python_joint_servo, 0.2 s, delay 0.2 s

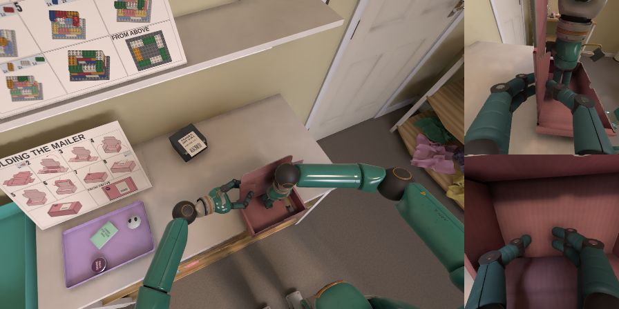R joints 75 33 -66 84 71 -88 -26, 486 -61 19, 0 0 -100, 0 100 0, 32, tips 0 -25 146, 12 24 147, -12 24 146. L joints 59 48 -52 80 133 -49 13, 532 41 123, 6 -93 -37, -100 -7 1, 10, tips 0 14 146, 12 -12 147, -12 -13 147. Torso joints 473. Base. Camera 285 199 891, 45 -19 -87, -41 -91 -1
right.servo_j([1.311, 0.569, -1.149, 1.464, 1.241, -1.529, -0.451])
right.gripper.move(0.032)
right.move_thumb(0.000, -0.025, 0.146)
right.move_index(0.012, 0.024, 0.147)
right.move_middle(-0.012, 0.024, 0.146)
left.servo_j([1.035, 0.844, -0.911, 1.391, 2.321, -0.859, 0.229])
left.gripper.move(0.010)
left.move_thumb(0.000, 0.014, 0.146)
left.move_index(0.012, -0.012, 0.147)
left.move_middle(-0.012, -0.013, 0.147)
torso.move(0.473)
base.move(0.000, 0.000, 0.000)

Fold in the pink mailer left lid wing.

right.servo_j([1.296, 0.564, -1.160, 1.447, 1.232, -1.512, -0.461])
right.gripper.move(0.035)
right.move_thumb(0.000, -0.027, 0.147)
right.move_index(0.012, 0.025, 0.148)
right.move_middle(-0.012, 0.025, 0.147)
left.servo_j([1.050, 0.826, -0.916, 1.379, 2.310, -0.851, 0.238])
left.gripper.move(0.000)
left.move_thumb(0.000, 0.005, 0.141)
left.move_index(0.012, -0.005, 0.144)
left.move_middle(-0.012, -0.005, 0.144)
torso.move(0.472)
